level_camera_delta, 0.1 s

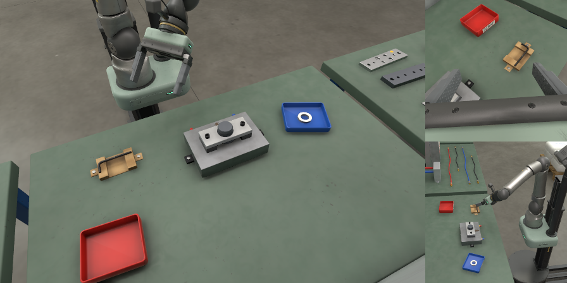R -152 383 499, -34 63 -70, -91 -3 42, 110. Camera 1443, -3 77 63, 100 4 0

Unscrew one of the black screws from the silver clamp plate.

R503498499500514475460
